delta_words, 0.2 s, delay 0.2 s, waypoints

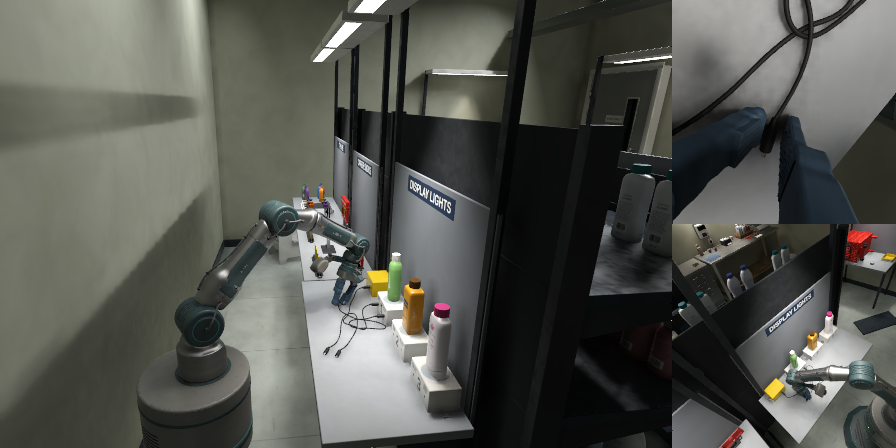R 12 756 1449, -32 93 -16, -84 -36 -42, 19. Base. Camera 776, 0 29 96, 100 -2 0

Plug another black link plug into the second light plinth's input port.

R left 2 down 12 near 1 tipaway 0 close 4 B500500500
